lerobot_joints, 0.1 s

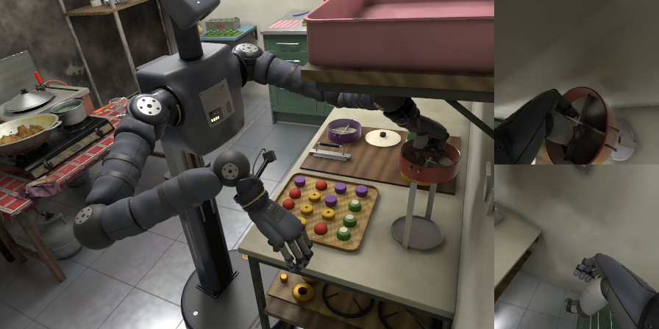R joints 54 62 -45 116 -126 81 -136, 539 -294 245, 0 0 -100, 100 0 0, 47, tips 15 16 124, 21 78 125, 4 79 125, -12 79 122, -28 81 109. L joints 72 11 -54 69 19 -103 71, 696 139 261, 2 3 -100, -78 -62 -3, 0, tips 16 -35 124, 16 -55 125, 6 -45 63, -10 -43 56, -22 -42 51. Torso joints 779. Base. Camera 858 -731 833, -56 62 -55, 79 60 -14
{"right_j1.pos": 53.8, "right_j2.pos": 61.9, "right_j3.pos": -45.3, "right_j4.pos": 115.9, "right_j5.pos": -125.9, "right_j6.pos": 80.8, "right_j7.pos": -135.9, "right_grip.pos": 49, "right_thumb_x.pos": 15.2, "right_thumb_y.pos": 15.9, "right_thumb_z.pos": 124.1, "right_index_x.pos": 21.0, "right_index_y.pos": 78.0, "right_index_z.pos": 125.2, "right_middle_x.pos": 4.0, "right_middle_y.pos": 78.6, "right_middle_z.pos": 125.1, "right_ring_x.pos": -12.4, "right_ring_y.pos": 79.2, "right_ring_z.pos": 121.7, "right_little_x.pos": -27.5, "right_little_y.pos": 80.7, "right_little_z.pos": 109.4, "left_j1.pos": 71.9, "left_j2.pos": 11.5, "left_j3.pos": -53.7, "left_j4.pos": 68.7, "left_j5.pos": 19.5, "left_j6.pos": -103.5, "left_j7.pos": 71.0, "left_grip.pos": 0, "left_thumb_x.pos": 15.7, "left_thumb_y.pos": -35.2, "left_thumb_z.pos": 123.6, "left_index_x.pos": 16.5, "left_index_y.pos": -54.7, "left_index_z.pos": 125.4, "left_middle_x.pos": 6.3, "left_middle_y.pos": -45.0, "left_middle_z.pos": 63.2, "left_ring_x.pos": -10.5, "left_ring_y.pos": -42.6, "left_ring_z.pos": 56.0, "left_little_x.pos": -22.0, "left_little_y.pos": -42.1, "left_little_z.pos": 51.1, "t1.pos": 778.6, "forward.pos": 0.0, "left.pos": 0.0, "turn_left.pos": 0.0}

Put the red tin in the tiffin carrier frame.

{"right_j1.pos": 53.9, "right_j2.pos": 61.9, "right_j3.pos": -45.3, "right_j4.pos": 116.0, "right_j5.pos": -125.9, "right_j6.pos": 80.9, "right_j7.pos": -135.9, "right_grip.pos": 50, "right_thumb_x.pos": 15.3, "right_thumb_y.pos": 15.6, "right_thumb_z.pos": 124.1, "right_index_x.pos": 21.0, "right_index_y.pos": 78.1, "right_index_z.pos": 125.2, "right_middle_x.pos": 4.1, "right_middle_y.pos": 78.6, "right_middle_z.pos": 124.9, "right_ring_x.pos": -12.5, "right_ring_y.pos": 79.0, "right_ring_z.pos": 121.7, "right_little_x.pos": -27.5, "right_little_y.pos": 80.6, "right_little_z.pos": 109.4, "left_j1.pos": 69.1, "left_j2.pos": 11.6, "left_j3.pos": -54.4, "left_j4.pos": 68.8, "left_j5.pos": 17.8, "left_j6.pos": -101.3, "left_j7.pos": 72.7, "left_grip.pos": 0, "left_thumb_x.pos": 17.9, "left_thumb_y.pos": -47.5, "left_thumb_z.pos": 119.6, "left_index_x.pos": 18.9, "left_index_y.pos": -42.6, "left_index_z.pos": 120.3, "left_middle_x.pos": 6.2, "left_middle_y.pos": -45.0, "left_middle_z.pos": 63.1, "left_ring_x.pos": -10.7, "left_ring_y.pos": -42.9, "left_ring_z.pos": 56.0, "left_little_x.pos": -21.4, "left_little_y.pos": -41.6, "left_little_z.pos": 51.4, "t1.pos": 778.6, "forward.pos": 0.0, "left.pos": 0.0, "turn_left.pos": 0.0}
